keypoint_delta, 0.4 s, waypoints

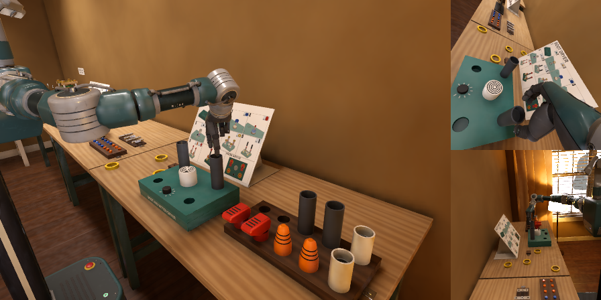R -48 299 767, 1 100 -1, -20 1 98, 53, tips 15 12 124, 24 80 126, 7 80 126, -10 41 60, -22 40 54. Base. Camera 498, -2 37 93, 100 5 0

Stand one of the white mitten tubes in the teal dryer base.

R501486499499501498497499506t500500500i500501500m500501500r500499506l501499505 B500500500
